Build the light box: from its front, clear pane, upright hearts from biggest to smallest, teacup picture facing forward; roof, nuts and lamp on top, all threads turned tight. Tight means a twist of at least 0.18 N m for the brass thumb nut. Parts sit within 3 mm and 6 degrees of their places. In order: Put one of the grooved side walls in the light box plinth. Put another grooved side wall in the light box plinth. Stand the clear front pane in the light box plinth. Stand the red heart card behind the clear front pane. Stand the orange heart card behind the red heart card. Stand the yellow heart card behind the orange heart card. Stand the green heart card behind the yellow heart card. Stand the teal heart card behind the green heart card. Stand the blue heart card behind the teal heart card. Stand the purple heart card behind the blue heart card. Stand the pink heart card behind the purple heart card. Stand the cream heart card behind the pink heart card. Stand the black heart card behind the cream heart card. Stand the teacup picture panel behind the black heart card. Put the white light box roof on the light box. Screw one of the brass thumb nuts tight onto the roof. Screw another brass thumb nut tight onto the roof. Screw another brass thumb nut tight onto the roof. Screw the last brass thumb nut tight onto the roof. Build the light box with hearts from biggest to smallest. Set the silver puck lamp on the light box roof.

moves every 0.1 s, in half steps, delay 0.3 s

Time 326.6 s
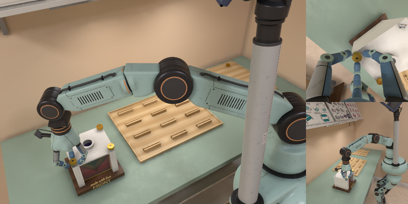C538 R427679396500600499554501584033t500476647i521513647m479513646e513601399

R500500500502380499500
R500500500502380499500
R500500500500382500500
R500500500500380500500
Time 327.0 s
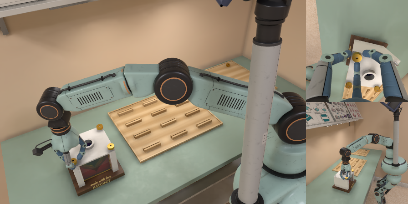C538 R427679396501600500458501591033t500476647i521513647m479512646e512602398

R500500500500382500500
R500500500500380500500
R500500500502382499500
R500500500502380499500
